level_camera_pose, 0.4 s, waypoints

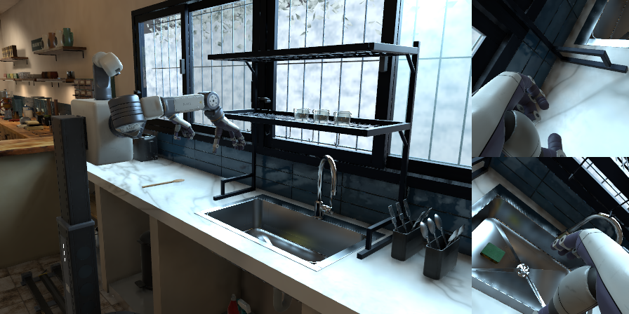R -38 276 1471, 0 100 0, 75 0 66, 96, tips 15 -12 123, 21 106 124, 4 106 125, -13 107 122, -28 104 102. L -284 338 2032, 0 100 0, -100 0 -9, 22, tips 16 -21 107, 17 -70 108, 6 -44 75, -10 -40 66, -21 -39 60. Base. Camera 630, 0 21 98, 100 0 0
R491569618500600500575500566096t500500500i500500500m500500500r500500500l500500500 L429584758500600500400500491022t500500500i500500500m500500500r500500500l500500500 B500500500

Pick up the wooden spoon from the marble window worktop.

L408606775500600500409500541017t501497499m500501499
